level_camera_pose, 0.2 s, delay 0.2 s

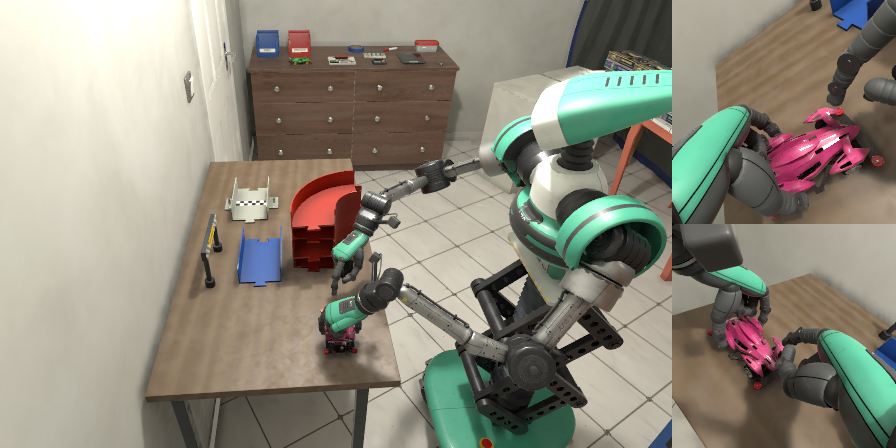R 58 847 885, 11 94 -33, -87 -7 -50, 0, tips 33 78 95, 29 109 121, 5 41 64, -10 37 59, -22 37 55. L 24 888 761, 0 99 13, 100 -1 5, 45, tips 15 -5 124, 15 -86 125, 6 -45 63, -10 -42 56, -22 -42 51. Base. Camera 1763, 1 59 80, 100 -2 0
R514712471511594467413493450000t500500500i500500500m500500500r500500500l500500500 L506722440500599513600499505045t500500500i500500500m500500500r500500500l500500500 B500500500

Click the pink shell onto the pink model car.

R515712471 L506725440500599513600500505030t500490500i500509500r500500501l501500500
